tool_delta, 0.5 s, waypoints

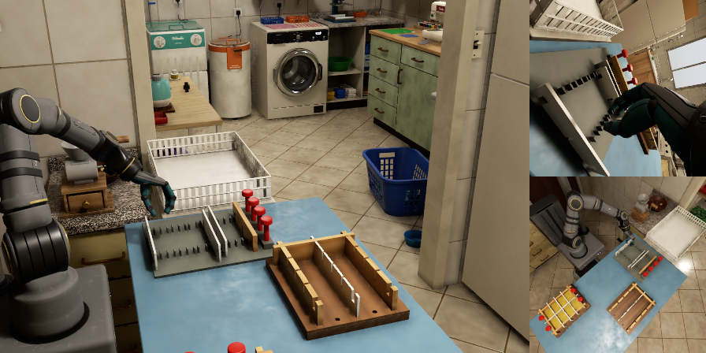R -278 643 1308, 17 94 -28, 91 -4 41, 22, tips 13 22 105, 20 56 106, 5 56 105. Base. Camera 752, -1 39 92, 100 2 0

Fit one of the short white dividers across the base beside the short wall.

R518466521505498511501t500500500i500500500m500500500 B500500500
